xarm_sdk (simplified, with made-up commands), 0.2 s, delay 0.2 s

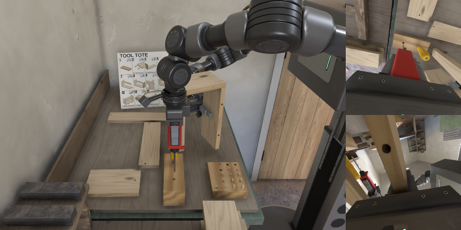R 448 -75 195, -37 93 -1, -93 -37 1, 18. L 616 176 265, -2 -1 -100, -4 -100 1, 42. Base. Camera 663 853 741, -5 -86 -51, -100 6 1
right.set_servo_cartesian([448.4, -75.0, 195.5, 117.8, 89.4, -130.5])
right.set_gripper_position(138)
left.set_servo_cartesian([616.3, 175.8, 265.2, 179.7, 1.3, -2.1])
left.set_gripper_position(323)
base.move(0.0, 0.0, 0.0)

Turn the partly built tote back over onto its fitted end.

right.set_servo_cartesian([453.2, -71.0, 196.8, -88.6, 74.7, 21.1])
right.set_gripper_position(1)
left.set_servo_cartesian([615.6, 176.2, 258.0, 179.5, 0.8, -2.4])
left.set_gripper_position(247)
